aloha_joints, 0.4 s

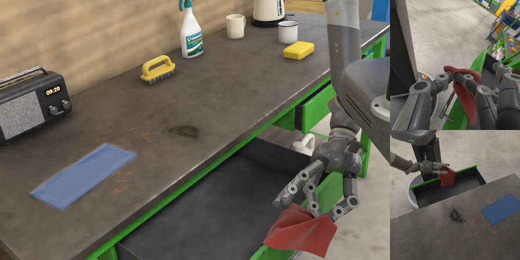R joints -11 72 9 135 52 40 -146, 76 213 848, -73 43 -53, 29 90 33, 0, tips 0 -14 176, 30 94 177, 0 8 179, -30 100 175. Torso joints 891. Camera -598 470 1491, 86 1 -50, -5 -99 -10
[-0.183, 1.262, 0.155, 2.361, 0.900, 0.698, -2.549, 0.00, 0.000, -0.014, 0.176, 0.030, 0.094, 0.177, 0.000, 0.008, 0.179, -0.030, 0.100, 0.175, 0.891]

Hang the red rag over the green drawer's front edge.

[-0.144, 1.356, 0.157, 2.315, 0.909, 0.638, -2.668, 0.00, 0.000, 0.008, 0.165, 0.030, 0.094, 0.177, 0.000, -0.026, 0.159, -0.030, 0.100, 0.175, 0.892]
